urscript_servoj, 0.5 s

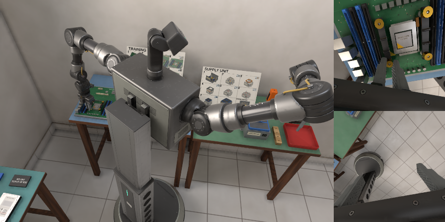R joints -15 130 15 114 -69 33 131, 400 -490 1321, 0 0 -100, 0 -100 0, 110. L joints -28 94 -75 105 13 -11 -82, 23 612 897, 0 0 -100, 16 -99 0, 13. Torso joints 930. Base. Camera -523 -547 2129, 53 44 -73, 67 -74 4
servoj([-0.2584, 2.2668, 0.2557, 1.9879, -1.1974, 0.5773, 2.2824]) # right
rq_move(0) # right
servoj([-0.4815, 1.6402, -1.3146, 1.8286, 0.2310, -0.1907, -1.4363]) # left
rq_move(225) # left
set_torso([0.930])
set_base([0.000, 0.000, 0.0000])

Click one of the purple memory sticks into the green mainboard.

servoj([-0.2590, 2.2665, 0.2553, 1.9871, -1.1972, 0.5771, 2.2815]) # right
servoj([-0.4863, 1.6586, -1.3215, 1.8465, 0.2431, -0.1914, -1.4348]) # left
rq_move(190) # left
set_base([0.000, 0.000, 0.0004])
